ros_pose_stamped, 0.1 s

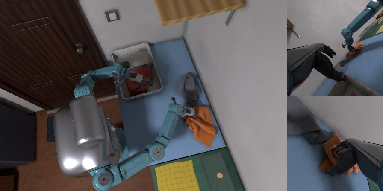R 673 -13 827, 0 0 -100, 95 -31 0, 66, tips 15 6 124, 21 87 125, 4 87 125. L 458 239 976, 47 -33 -82, -67 47 -58, 80, tips 15 1 125, 21 -94 126, 4 -94 125. Base. Camera 358 -256 2044, 5 37 -93, 95 -32 -7
right_pose: {position: {x: 0.6730, y: -0.0131, z: 0.8274}, orientation: {x: 0.808, y: 0.589, z: 0.000, w: 0.001}}
right_gripper: {position: 0.0660}
right_thumb: {thumb_x: 0.0151, thumb_y: 0.0063, thumb_z: 0.1243}
right_index: {index_x: 0.0211, index_y: 0.0874, index_z: 0.1253}
right_middle: {middle_x: 0.0042, middle_y: 0.0871, middle_z: 0.1254}
left_pose: {position: {x: 0.4579, y: 0.2389, z: 0.9763}, orientation: {x: -0.441, y: 0.845, z: -0.268, w: 0.141}}
left_gripper: {position: 0.0799}
left_thumb: {thumb_x: 0.0153, thumb_y: 0.0006, thumb_z: 0.1247}
left_index: {index_x: 0.0209, index_y: -0.0944, index_z: 0.1256}
left_middle: {middle_x: 0.0041, middle_y: -0.0943, middle_z: 0.1251}
base: {forward: 0.0000, left: 0.0000, turn_left: 0.000}

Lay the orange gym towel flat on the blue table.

right_pose: {position: {x: 0.6731, y: -0.0132, z: 0.8266}, orientation: {x: 0.808, y: 0.589, z: 0.000, w: 0.000}}
right_gripper: {position: 0.0645}
right_thumb: {thumb_x: 0.0152, thumb_y: 0.0088, thumb_z: 0.1243}
right_index: {index_x: 0.0211, index_y: 0.0849, index_z: 0.1253}
right_middle: {middle_x: 0.0042, middle_y: 0.0849, middle_z: 0.1255}
left_pose: {position: {x: 0.4578, y: 0.2389, z: 0.9763}, orientation: {x: -0.441, y: 0.845, z: -0.268, w: 0.141}}
left_thumb: {thumb_x: 0.0154, thumb_y: 0.0005, thumb_z: 0.1247}
left_index: {index_x: 0.0209, index_y: -0.0942, index_z: 0.1255}
left_middle: {middle_x: 0.0042, middle_y: -0.0942, middle_z: 0.1251}
